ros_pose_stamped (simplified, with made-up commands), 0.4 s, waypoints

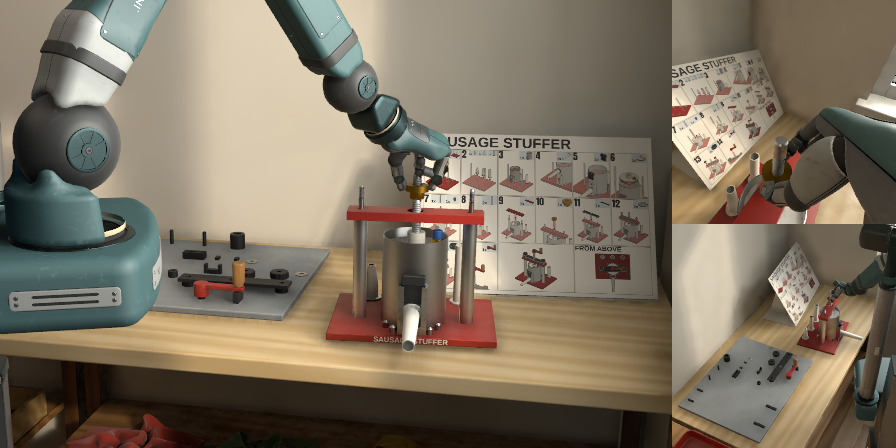R 552 298 1089, 9 55 -83, 99 -15 0, 18, tips 16 24 124, 15 68 125, 6 45 63. Base. Camera 149 -1077 1391, 19 95 -25, 98 -19 1
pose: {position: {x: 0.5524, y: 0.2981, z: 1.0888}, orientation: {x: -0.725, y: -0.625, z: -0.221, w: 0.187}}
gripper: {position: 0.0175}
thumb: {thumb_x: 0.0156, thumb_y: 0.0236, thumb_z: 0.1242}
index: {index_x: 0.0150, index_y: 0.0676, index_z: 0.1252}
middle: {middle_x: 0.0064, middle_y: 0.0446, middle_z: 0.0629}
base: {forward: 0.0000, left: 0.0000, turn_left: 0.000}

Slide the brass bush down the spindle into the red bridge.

pose: {position: {x: 0.5522, y: 0.2983, z: 1.0749}, orientation: {x: -0.726, y: -0.624, z: -0.221, w: 0.186}}
gripper: {position: 0.0026}
thumb: {thumb_x: 0.0165, thumb_y: 0.0419, thumb_z: 0.1199}
index: {index_x: 0.0181, index_y: 0.0502, index_z: 0.1194}
middle: {middle_x: 0.0064, middle_y: 0.0446, middle_z: 0.0628}
